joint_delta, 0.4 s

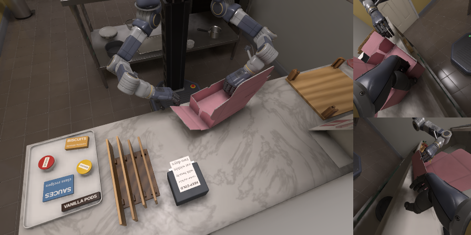R joints 52 62 -51 74 98 -97 -79, 516 -247 863, 18 21 -96, -5 98 20, 44, tips 15 17 124, 21 76 125, 4 76 125, -12 76 122, -28 79 109. L joints 31 74 -66 75 96 -88 -54, 510 87 855, 1 5 -100, 8 100 5, 4, tips 16 -39 123, 20 -60 124, 4 -55 122, -12 -57 120, -27 -57 109. Torso joints 440. Base. Camera 1029 -406 1567, -52 20 -83, 33 94 3

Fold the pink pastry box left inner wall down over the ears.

R542464492557477501501499t500499500i500500500m500501500r500500500l500501500 L499499499498501498496496t493477489i500516494m501506497r500500500l500500500 B500500500
